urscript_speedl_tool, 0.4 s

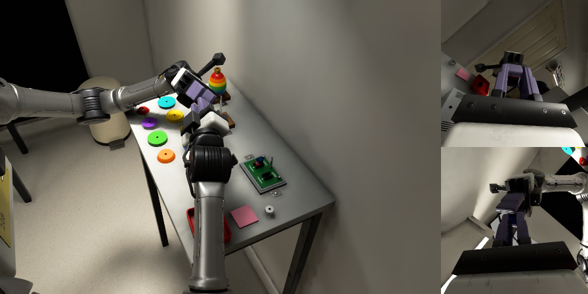R -45 483 621, -12 -2 99, -71 70 -7, 12. L -42 477 654, 38 -27 -88, -70 -71 -9, 25. Base. Camera 684, 0 70 72, 100 1 0

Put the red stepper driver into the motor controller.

speedl(in_tool([0.000, 0.000, -0.008, 0.00, 0.00, 0.00]), a=5) # right
rq_move(255) # right
speedl(in_tool([0.005, 0.000, -0.011, 0.00, 0.00, 0.00]), a=5) # left
rq_move(164) # left
set_base([0.000, 0.000, 0.000])
